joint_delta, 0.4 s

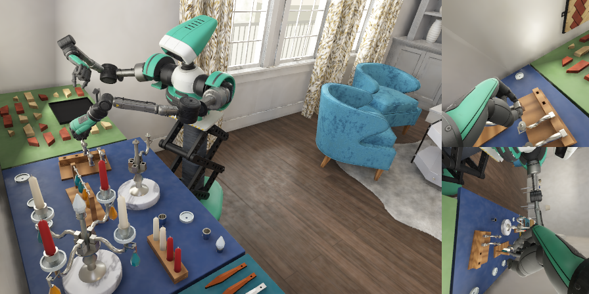R joints 66 62 -15 94 117 -97 -93, 499 -301 319, 58 27 -77, -40 92 2, 14, tips 15 26 124, 15 67 126, 6 43 74, -10 41 66, -21 39 59. L joints 100 9 -80 56 86 -58 25, 659 -91 185, -13 -27 -95, -89 45 -1, 3, tips 15 -34 124, 16 -58 125, 7 -45 63, -10 -43 56, -22 -42 51. Torso joints 201. Base. Camera 1303 982 891, -73 -43 -52, -56 83 9

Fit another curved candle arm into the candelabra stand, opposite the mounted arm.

R501500500500500500500500t500500500i500499500m500501500l500500500 L528648496624452502480497t503473488i506528486m500501500r500500500l501501500 B500500500
